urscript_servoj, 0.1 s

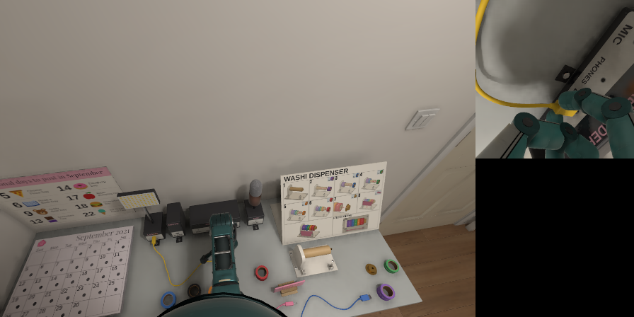R joints 4 10 75 -2 -92 -5, 504 -30 38, 56 -1 -83, 83 3 56, 21, tips 0 29 106, 12 7 150, -12 7 150. Torso joints 818. Base. Camera 108 -15 913, 67 -12 -74, -18 -98 0
servoj([0.0712, 0.1808, 1.3162, -0.0364, -1.5984, -0.0930])
rq_move(218)
set_thumb([0.000, 0.029, 0.106])
set_index([0.012, 0.007, 0.150])
set_middle([-0.012, 0.007, 0.150])
set_torso([0.818])
set_base([0.000, 0.000, 0.0000])

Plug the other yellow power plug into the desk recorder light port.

servoj([0.0711, 0.1798, 1.3174, -0.0364, -1.5991, -0.0932])
rq_move(244)
set_index([-0.005, -0.003, 0.139])
set_middle([0.006, -0.003, 0.138])
set_base([0.000, 0.000, -0.0004])
